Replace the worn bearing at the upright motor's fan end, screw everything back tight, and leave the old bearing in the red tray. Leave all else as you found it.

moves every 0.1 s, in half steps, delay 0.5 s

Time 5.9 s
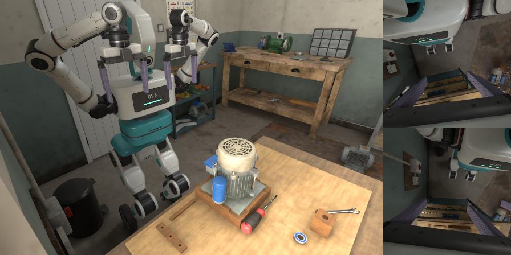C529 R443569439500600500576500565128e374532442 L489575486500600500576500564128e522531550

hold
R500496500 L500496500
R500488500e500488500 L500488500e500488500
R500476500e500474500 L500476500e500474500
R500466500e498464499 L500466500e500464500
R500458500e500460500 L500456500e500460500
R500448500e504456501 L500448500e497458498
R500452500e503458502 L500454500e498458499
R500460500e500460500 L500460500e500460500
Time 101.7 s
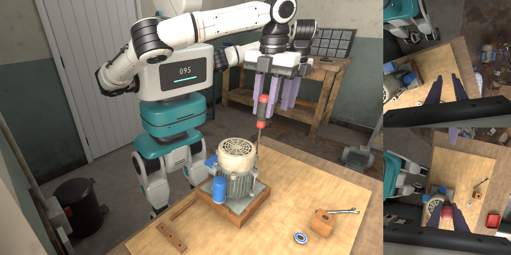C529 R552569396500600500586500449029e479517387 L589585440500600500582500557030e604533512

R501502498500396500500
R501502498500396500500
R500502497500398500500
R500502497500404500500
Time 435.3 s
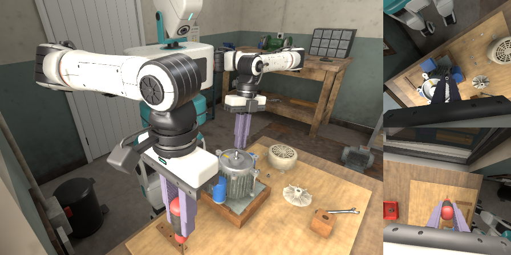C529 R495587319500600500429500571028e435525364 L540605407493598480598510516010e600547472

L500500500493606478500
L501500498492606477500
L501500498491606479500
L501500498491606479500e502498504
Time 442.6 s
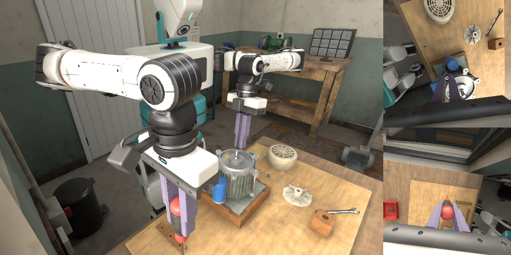C529 R495587319500600500429500571028e435525364 L540605407493598481539485409010e599547472

L500500500491606479500
L500500500491606479500
L501500498491606479500
L500500497492606480500
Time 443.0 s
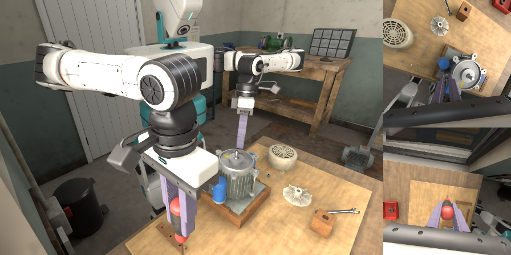C529 R495587319500600500429500570028e435525364 L540605407493598481459480411010e599548472

L500502497492604480500e500498500
L500502500492598480500
L500500500495562487500
hold
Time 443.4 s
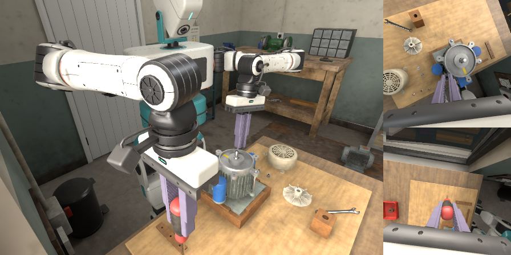C529 R495587319500600500429500571028e435525364 L540605407493598481405487471009e600548472

hold
hold
L500500500499500502509
hold
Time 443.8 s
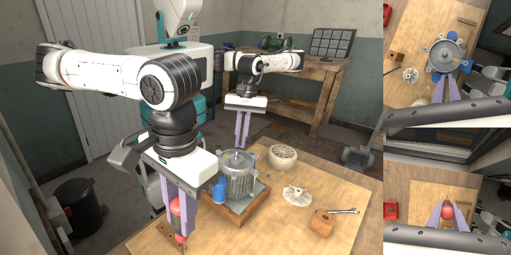C529 R495587319500600500429500571028e435525364 L540605407493598481407501536010e599548472

L500500500500500500500
hold
hold
hold
L500500500502476504500
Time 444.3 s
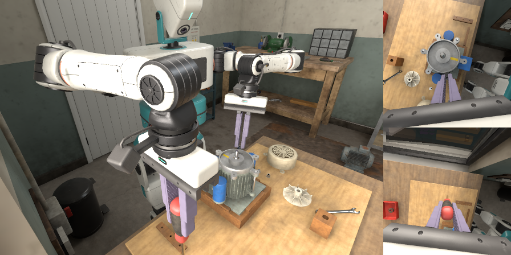C529 R495587319500600500429500571028e435525364 L540605407492598480407500538009e600548472

L500500500505432513500
L501500498506404519500e498498499
L500500500508396520500
L500500500507394522500
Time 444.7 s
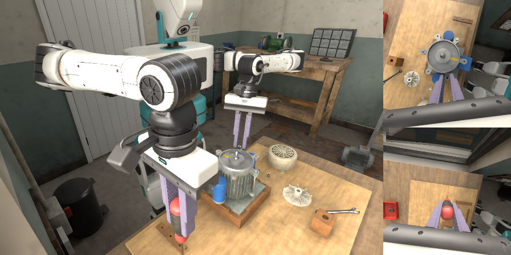C529 R495587319500600500429500571028e435525364 L540605407493598481407501538018e600548472

L500500500507394522500e500494503
L500500500508394520500
L500500500508394520500
L500500500507394522500
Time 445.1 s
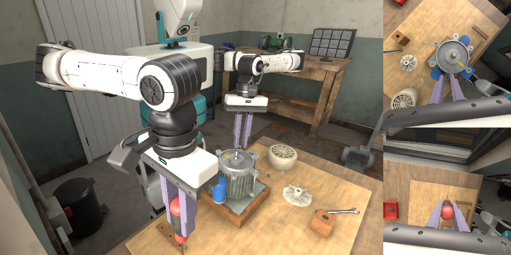C529 R495587319500600500429500571028e435525364 L541605407493598481404488475018e599548472

L500500500508394523500e502494504
L500500500508394523500
L500500500508394520500
L500500500508394520500
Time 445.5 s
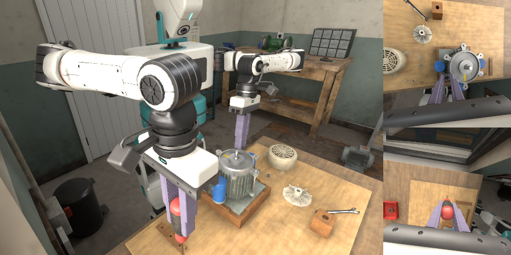C529 R495587319500600500429500571028e435525364 L540605407493598480455479413018e599547472

L500500500507394522500
L500500500508394523500e498498499
L500500500509396521500
L500500500508396520500
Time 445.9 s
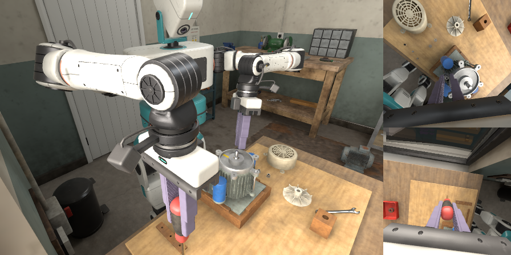C529 R495587319500600500429500571028e435525364 L541605407493598480536484408018e600547472

L499500502507394522500e500496503
L500500500507394522500
L500500500508394523500
L500500500508394523500e498498499
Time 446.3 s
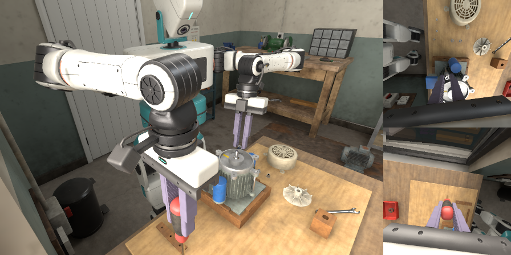C529 R495587319500600500429500570028e435525364 L541605407493598481593499463018e599547472

L500500500509394521500
L500500500508394520500
L499500502507394522500e500496503
L499500502507396522500
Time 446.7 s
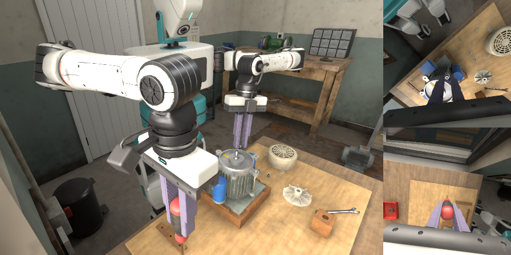C529 R495587319500600500429500571028e435525364 L540605407493598480590515542018e600546472

L500500500508396520500
L500500500506418516482
L500500500503460510500e500494503
hold
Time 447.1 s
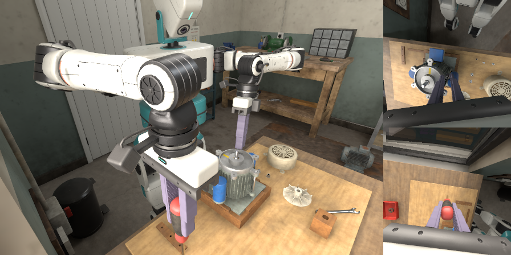C529 R495587319500600500429500570028e435525364 L540606407493598480528521594018e599546472

hold
hold
hold
L501500498498522496500
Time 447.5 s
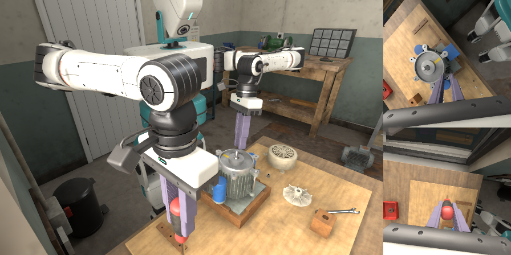C529 R495587319500600500429500571028e435525364 L540606407493598481470517594018e599545472

L501500498495558487500
L501500498491582481500
L501500498491590481500
L501500498493592483500
L501502498492592480500e500498500
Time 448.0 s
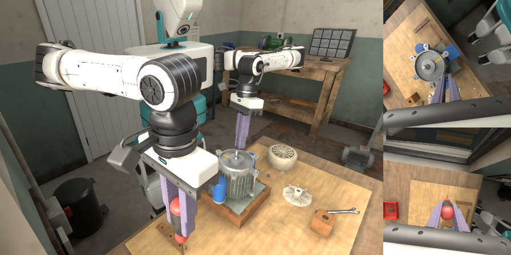C529 R495587319500600500429500570028e435525364 L540606407492598481472516595009e599545472

L501502498492592480500
L501502498491592481500
L501502498493572485500
L501502498497534493500
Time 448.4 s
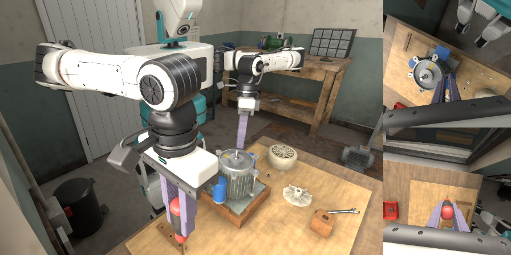C529 R495587319500600500429500570028e435525364 L540605407492598481534521592009e600546472

hold
hold
L501502498496538492500
L501502498495568487500e498496499
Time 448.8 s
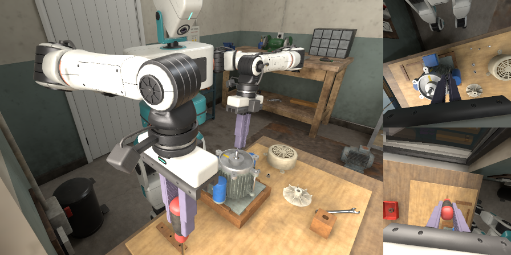C529 R495587319500600500429500571028e435525364 L540605407493598480586516548009e600546472

L501502498495548489500
hold
L500504500
L500504500500502500500
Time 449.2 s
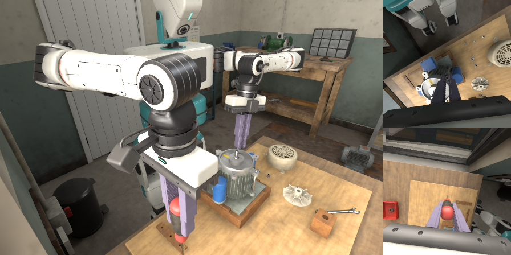C529 R495587319500600500429500571028e435525364 L540605407493598481592514537009e600547472

hold
hold
L500504500498526496500
L500504500497546490500
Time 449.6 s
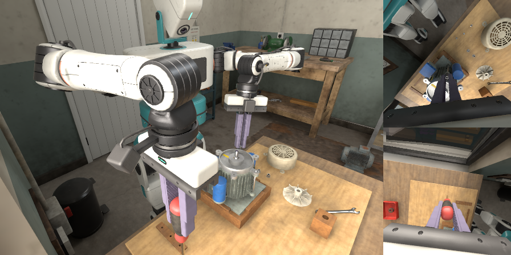C529 R495587319500600500429500571028e435525364 L540605407493598480599509510010e599546472

L500504500497532493500
L500504500501512498500
hold
hold
L502504501498516496500
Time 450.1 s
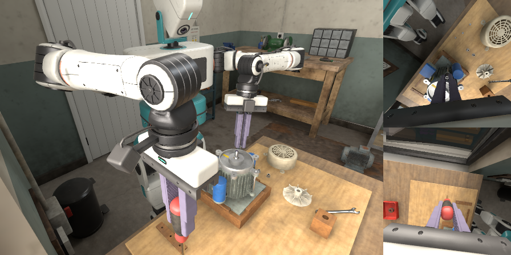C529 R495587319500600500429500571028e435525364 L540605407493598480600507497010e600546472

L502504501497528493500
L502504501500520497500
hold
hold
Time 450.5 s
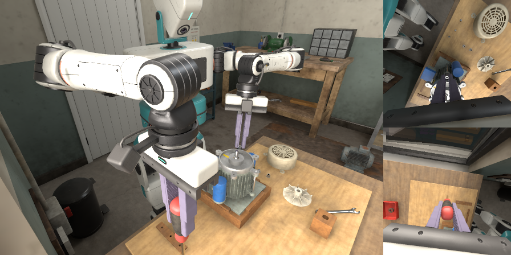C529 R495587319500600500429500571028e435525364 L540605407493598481599505487010e599546472

L502504501501500498510
L502504501501500498508
hold
hold
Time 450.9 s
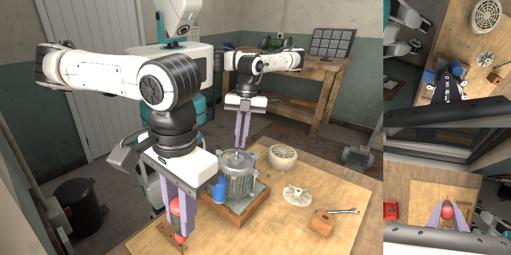C529 R495587319500600500429500571028e435525364 L540605407492598480596502474010e600547472

hold
hold
L497498500
L497488500
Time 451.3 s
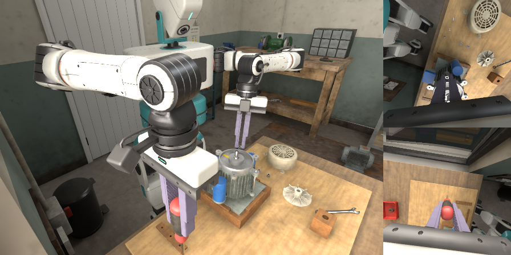C529 R495587319500600500429500571028e435525364 L540605407493598480596502473010e599547472

L500476500500498500500
L503468502502490501500
L509464504502482504500
L528476515505468506500
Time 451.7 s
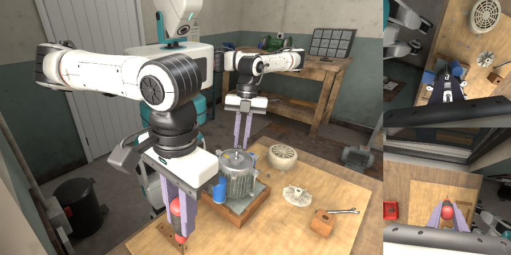C529 R495587319500600500429500571028e435525364 L540606407493598481596502474018e599547472

L554492528510452507500e518492544
L578502538511434508500e522494562
L590512546513420509500
L582536543514410508500
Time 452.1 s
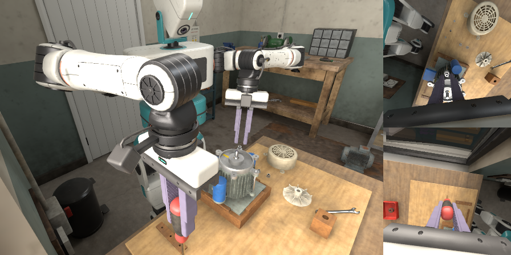C529 R495587319500600500429500571028e435525364 L541599408493598481598503481018e599544472

L562562534515406506500
L535588520514408505500
L516604509510412503500
L507610505510414500500e498538482
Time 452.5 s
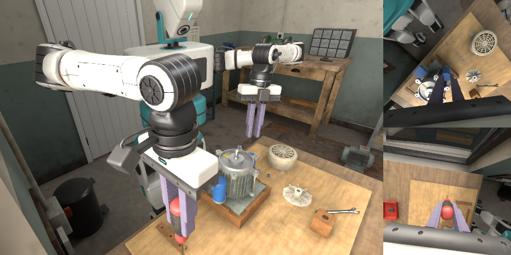C529 R495587319500600500429500570028e435525364 L557599415495599486595509529018e604543485

L500608503510418500500e495538477
L499592502508432499500e495536479
L500570503504448498500e494528484
L502538501501470498500
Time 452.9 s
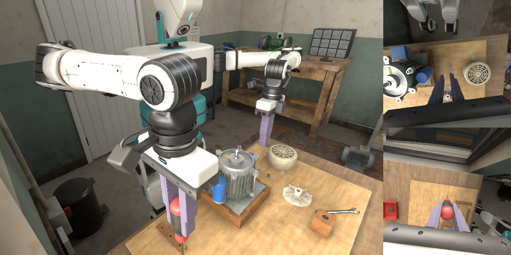C529 R495587319500600500429500571028e435525364 L566617421498600494553506585018e606551490

L500510500500490500500
hold
hold
hold
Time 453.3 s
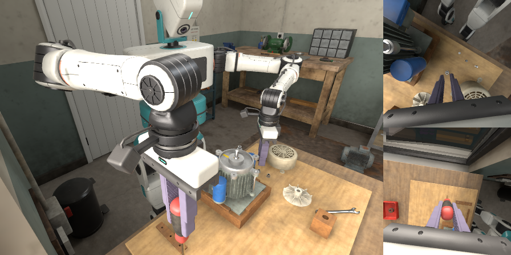C529 R495587319500600500429500571028e435525364 L566638421500600500503500600018e604558485

L500484500
L498472499
L496480499
L494498501
L496514499
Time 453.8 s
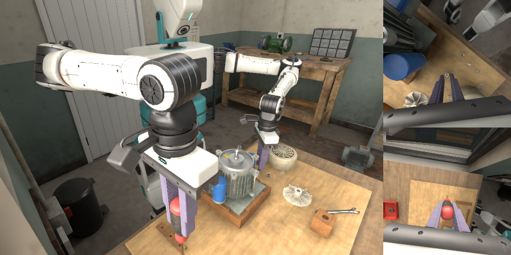C529 R495587319500600500429500571028e435525364 L566639421500600500499500600018e604559485

L498526499
L500518500
L502506501499500502500
hold
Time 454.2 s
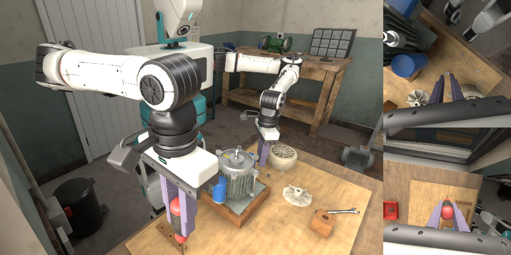C529 R495587319500600500429500571028e435525364 L566635421500600500499500600018e604558485

hold
hold
L500512500
L500522500
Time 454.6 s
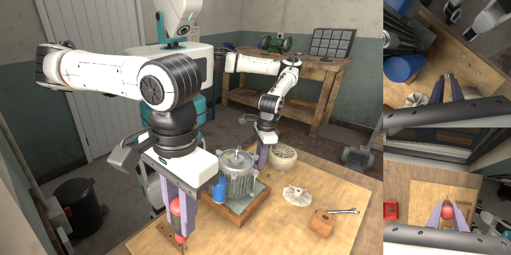C529 R495587319500600500429500570028e435525364 L566639421500600500499500600018e604559485

L500524500
L500518500
L500510500
hold
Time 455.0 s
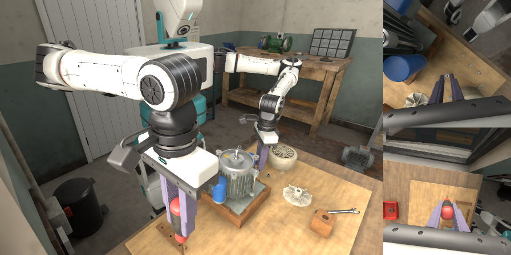C529 R495587319500600500429500571028e435525364 L566639421500600499499501600018e604560485

hold
L500500500500500500491
hold
hold
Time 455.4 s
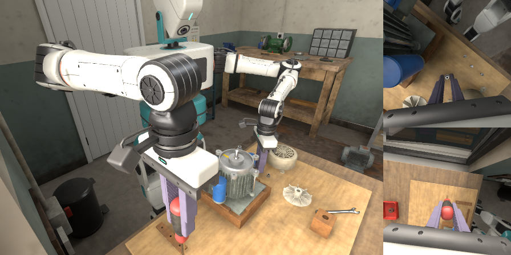C529 R495587319500600500429500571028e435525364 L566644421500600500499500600018e604562484

hold
hold
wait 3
L502486501
L502468501
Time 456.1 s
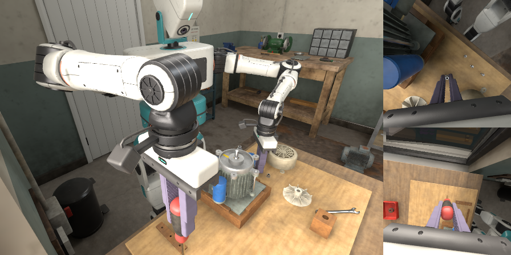C529 R495587319500600500429500571028e435525364 L566644421500600500499500600010e604562484

L500444500
L497420500e501460498
L500398500e503450500
L500386500e498450499
L498384496e496448495
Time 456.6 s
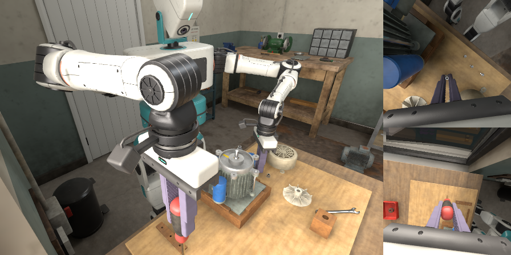C529 R495587319500600500429500571028e435525364 L566642421500600500499500600010e604560485

L495388487e489450480
L483406461e481456454
L471432433e469464426
L460464411e459476409
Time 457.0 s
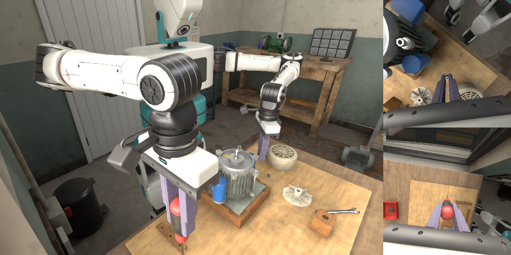C529 R495587319500600500429500570028e435524364 L566623421500600499499501600010e605551486

L454488396e445486397
L453500390
L454502392
L459506402
